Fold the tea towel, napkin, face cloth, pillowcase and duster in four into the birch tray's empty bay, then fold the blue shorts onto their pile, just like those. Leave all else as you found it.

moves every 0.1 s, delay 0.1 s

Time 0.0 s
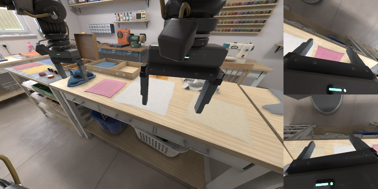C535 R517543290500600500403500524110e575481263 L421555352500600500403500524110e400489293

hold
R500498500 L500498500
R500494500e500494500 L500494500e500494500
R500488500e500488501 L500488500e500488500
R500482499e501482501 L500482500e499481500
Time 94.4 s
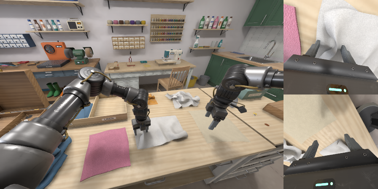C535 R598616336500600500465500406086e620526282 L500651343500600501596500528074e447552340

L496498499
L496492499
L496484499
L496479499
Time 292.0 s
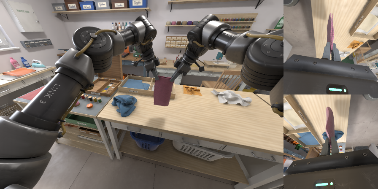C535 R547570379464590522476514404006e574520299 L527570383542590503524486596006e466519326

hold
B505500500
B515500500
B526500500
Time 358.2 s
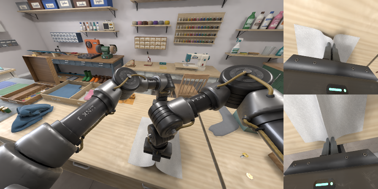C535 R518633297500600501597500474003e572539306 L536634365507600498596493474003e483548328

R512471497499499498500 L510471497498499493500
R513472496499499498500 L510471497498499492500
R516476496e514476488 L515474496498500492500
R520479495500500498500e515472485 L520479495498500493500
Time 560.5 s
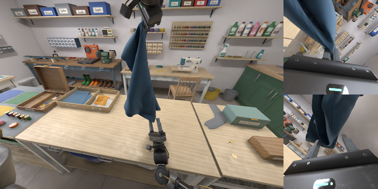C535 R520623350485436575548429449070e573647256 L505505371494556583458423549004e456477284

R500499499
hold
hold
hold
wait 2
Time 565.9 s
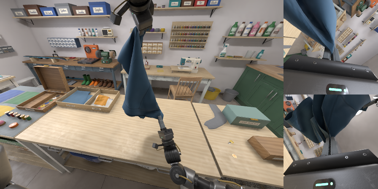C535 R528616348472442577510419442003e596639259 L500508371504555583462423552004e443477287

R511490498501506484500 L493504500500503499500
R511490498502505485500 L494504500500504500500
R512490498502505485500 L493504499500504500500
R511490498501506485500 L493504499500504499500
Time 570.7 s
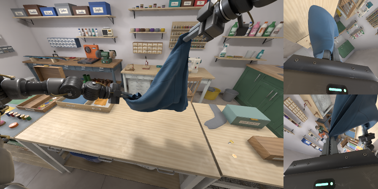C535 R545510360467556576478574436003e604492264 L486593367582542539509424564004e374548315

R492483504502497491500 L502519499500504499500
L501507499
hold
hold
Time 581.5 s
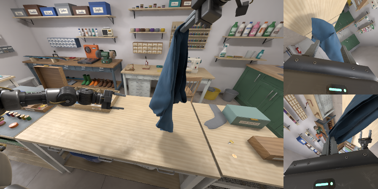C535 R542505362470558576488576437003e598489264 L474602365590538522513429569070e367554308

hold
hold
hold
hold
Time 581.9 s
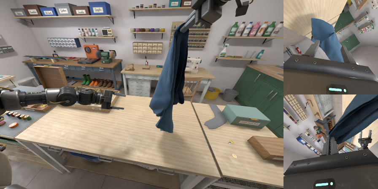C535 R542505362470558576488576437003e598489264 L474602365590538522513429569070e367554308

hold
hold
hold
hold
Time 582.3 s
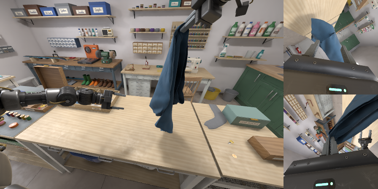C535 R542505362470558576488576437003e598489264 L474602365590538522513429569070e367554308

hold
hold
hold
hold
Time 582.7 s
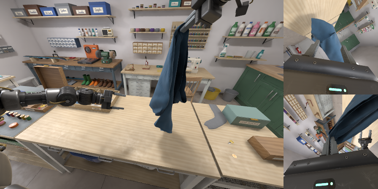C535 R542505362470558576488576437003e598489264 L474602365590538522513429569070e367554308

hold
L509503491501495496497
L517506482503490492495
L522508476504487490500
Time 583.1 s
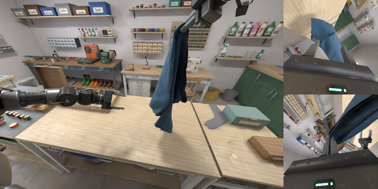C535 R542505362470558576488576437003e598489264 L475602364590536524510428569069e367555308

L522507476504486489497
L522507476504486489500
L521507477504487490500
L521507478504487490500
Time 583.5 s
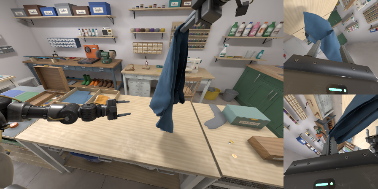C535 R542505362470558576488576437003e598489264 L484605355588521542487425565062e367565309

L522507479503487489500
L523506484501490488500e531547519
L525503490498494487497
L526501495497497487500
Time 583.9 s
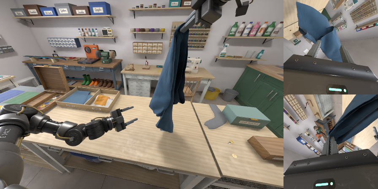C535 R542505362470558576488576437003e598489264 L492608347582508557466427559062e376582315

L526501495497497487500
L526501495497497487500
L526501495496497486500
L526500495497497486500
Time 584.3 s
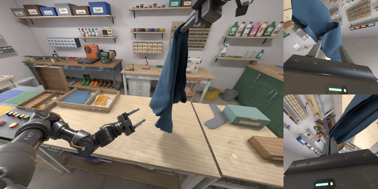C535 R542505362470558576488576437003e598489264 L503608345580496560451437560059e389597319

L524501495497497487500
L516501496498498492500e525521501
hold
hold
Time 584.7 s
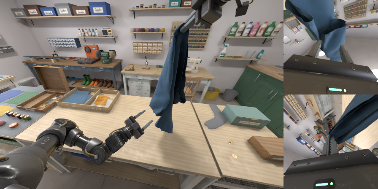C535 R542505362470558576488576437003e598489264 L512609343576486563440449561059e402610319

L499499500
hold
hold
hold
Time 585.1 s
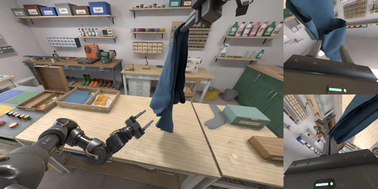C535 R542505362470558576488576437003e598489264 L512609343576486563440449561059e403609320

hold
hold
hold
hold
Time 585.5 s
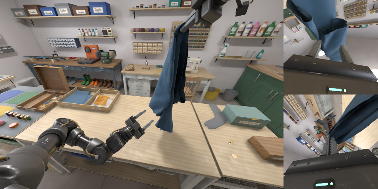C535 R542505362470558576488576437003e598489264 L512609343576486563440449561059e402609320

hold
hold
hold
hold
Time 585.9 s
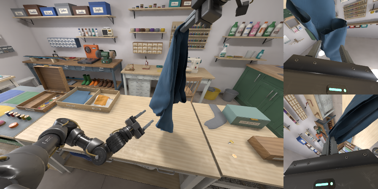C535 R542505362470558576488576437003e598489264 L512609343576486563440449561059e402609320

hold
hold
hold
hold
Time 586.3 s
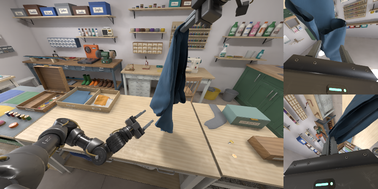C535 R542505362470558576488576437003e598489264 L512609343576486563440449561059e402609320

hold
hold
hold
hold
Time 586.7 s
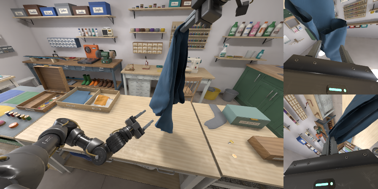C535 R542505362470558576488576437003e598489264 L512609343576486563440449561059e402609320

hold
hold
hold
hold
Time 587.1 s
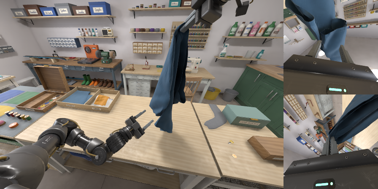C535 R542505362470558576488576437003e598489264 L512609343576486563440449561059e402609320

hold
hold
hold
hold
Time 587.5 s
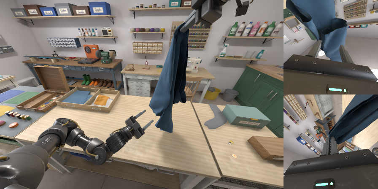C535 R542505362470558576488576437003e598489264 L512609343576486563440449561059e402609320

hold
hold
hold
hold
hold
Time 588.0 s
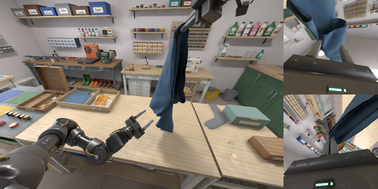C535 R542505362470558576488576437003e598489264 L512609343576486563440449561059e402609320

hold
hold
hold
hold
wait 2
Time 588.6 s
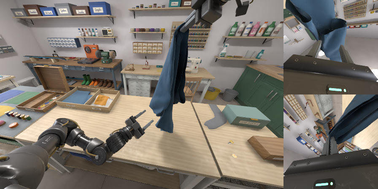C535 R542505362470558576488576437003e598489264 L512609343576486563440449561059e402609320

hold
hold
L499504504499496497507
L498509508497491494514e512527487
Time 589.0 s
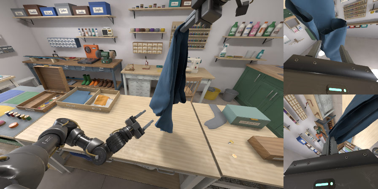C535 R542505362470558576488576437003e598489264 L512609343576486564439449561059e402609320

L497513510496489493500e515537479
L496513510496488493512e514538476
L495512510496488493500e515536475
L497511509496489493504e516532476
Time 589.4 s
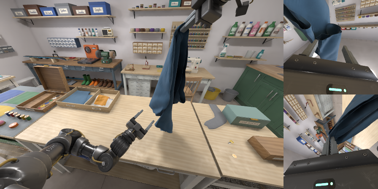C535 R542505362470558576488576437003e598489264 L510614348562483576425459552080e409625311

L501508510497493496500e514521484
L506504511499497498503e510510494
L509501512
L510500512500500500503
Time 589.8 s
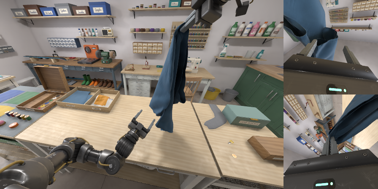C535 R542505362470558576488576437003e598489264 L512616352557482581420464548087e412630307

L511500511
L510500510
L510500505500498499500
L509500501500495499500e521514491
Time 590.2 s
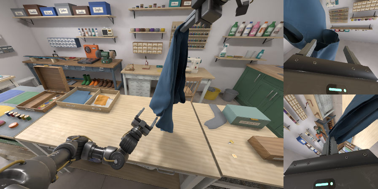C535 R542505362470558576488576437003e598489264 L516616356557482581420464548090e416629309

L509501498500493499500e525520484
L509501498500493499500e525520482
L509500497500493498500e526518483
L508501497500493498500e526516483
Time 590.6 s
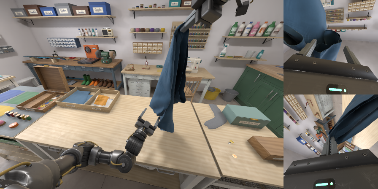C535 R542505362470558576488576437003e598489264 L519617356549481585416465541090e425636304

L508500498500493498500e526515482
L508500498500493498500e526514482
L509500498500493498500e527513482
L508500497500493498500e527512482
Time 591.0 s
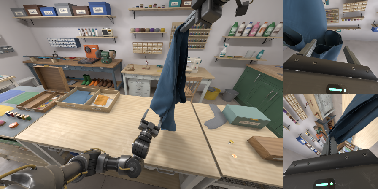C535 R542505362470558576488576437003e598489264 L523617355540480589411468533090e435642297

L508500498500493498500e527510482
L508501498500494498500e525508482
L505500499500496499500
hold
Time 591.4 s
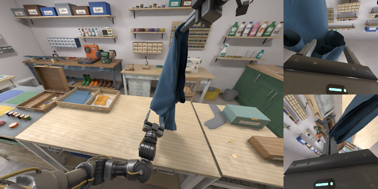C535 R542505362470558576488576437003e598489264 L526617354531479593408470525090e445646290

hold
hold
L500500499
hold
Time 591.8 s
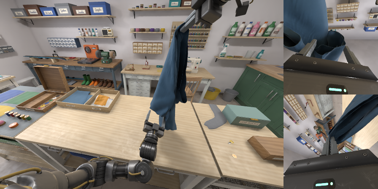C535 R542505362470558576488576437003e598489264 L526617354531480593408470524090e447646289

hold
hold
hold
hold
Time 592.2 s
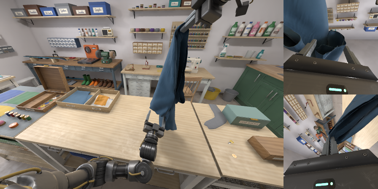C535 R542505362470558576488576437003e598489264 L526617354531480593408470524090e447646289

hold
hold
hold
hold
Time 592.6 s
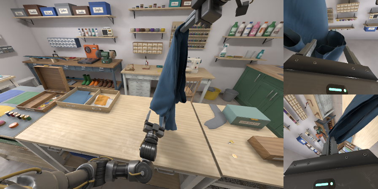C535 R542505362470558576488576437003e598489264 L526617354531480593408470524090e447646289

hold
hold
hold
hold
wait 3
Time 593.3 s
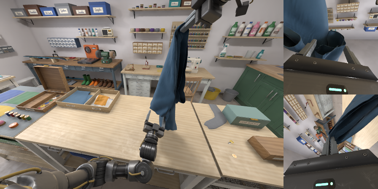C535 R542505362470558576488576437003e598489264 L526617354531480593408470524090e447646289

hold
hold
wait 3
L505498499502498502500
L509496498504497504500e514502492
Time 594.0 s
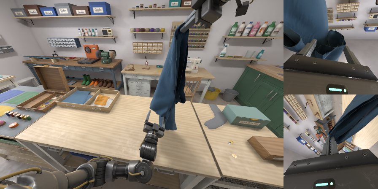C535 R542505362470558576488576437003e598489264 L526617354531479593408470524090e447646289

L513495498505497505500e517503490
L513496498505497506500e516503490
L513496498506497506500e516501492
L511496498505497505500e515501492
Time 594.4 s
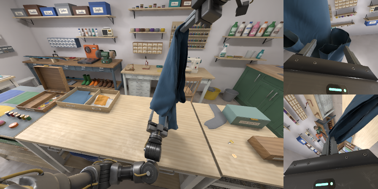C535 R542505362470558576488576437003e598489264 L531615354528475593409461517090e452647286

L506498499503498503500
L503499499
hold
L500499500
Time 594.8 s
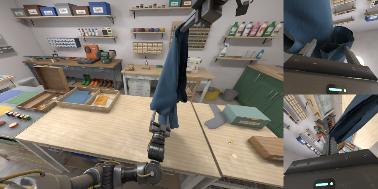C535 R542505362470558576488576437003e598489264 L534615353527473592410458514090e456647284

hold
hold
hold
L499500501
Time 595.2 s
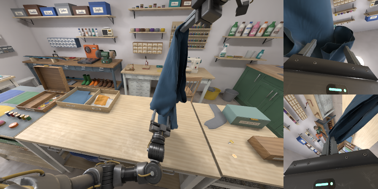C535 R542505362470558576488576437003e598489264 L534615353527473592410458514090e457647284

hold
hold
hold
hold
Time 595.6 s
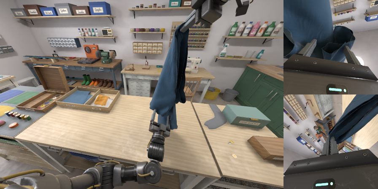C535 R542505362470558576488576437003e598489264 L534615354527473592410458514090e456647284

hold
hold
hold
hold
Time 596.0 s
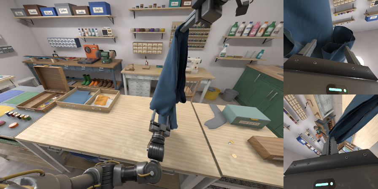C535 R542505362470558576488576437003e598489264 L533615354527473592410458514090e456647284

hold
hold
hold
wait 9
L502495500
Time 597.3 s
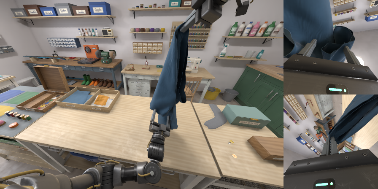C535 R542505362470558576488576437003e598489264 L533615354527473592410458514090e456647284

L503491500e506500496
L504488501e508501494
L504488501e508501493
L504488501
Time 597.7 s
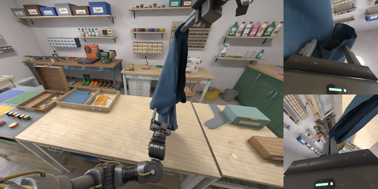C535 R542505362470558576488576437003e598489264 L535611354527473592410458514090e459647282

R500499499500501500500 L503489501
R501499498500505500500e495494495 L502492500501497500500
R502499497500509499500 L500495498502495500500
R503498495501512499500 L499497497502494499500e512498497
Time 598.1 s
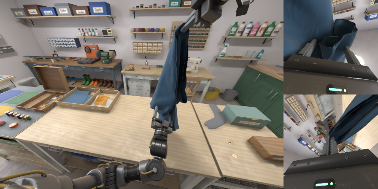C535 R543505361475559577485576437003e596487262 L536608354524472593410458510090e463646281

R504499495501513500500 L498498497502494499500
R504499495500513500500 L499498498502494499500e512495503
R504500497500513500500 L499498498502494500500
R504499497500513500500 L499498499501496500500
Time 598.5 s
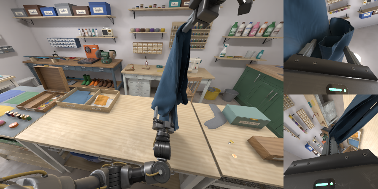C535 R544505360487558580475576440003e593485261 L535607354517469594409458503090e466645281

R503499496500512500500 L499499499501497500500e505497502
R502498496500508500500 Le502495509
Le500493515
Le499493516
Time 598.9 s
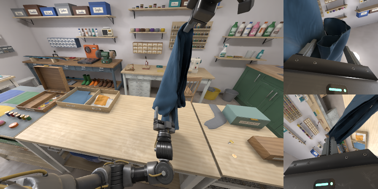C535 R545505359498559581468576444003e587482260 L535607353514468594409458499090e468643285

R502500499501504500500 L500499500500498500500
R503499497501509500500 L500498499501496500500
R501499496501508500500
R499498497500504500500
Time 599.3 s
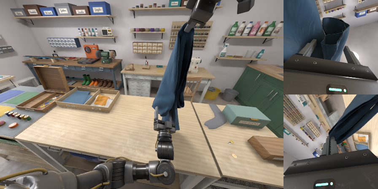C535 R546505358504558581464577447003e584481260 L535606353511467594409458496090e469642286

R499499499
hold
hold
hold
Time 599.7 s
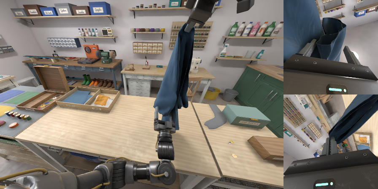C535 R546505358506559581463576447003e583481260 L535606353510467594409458495090e470642286

hold
R498499498
hold
hold
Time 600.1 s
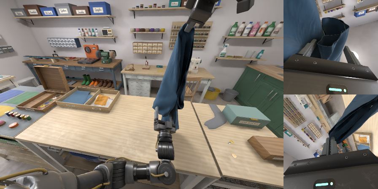C535 R546505358505558581463576447003e583481260 L535606353510467594409458495090e470642286

hold
R500499499
hold
hold
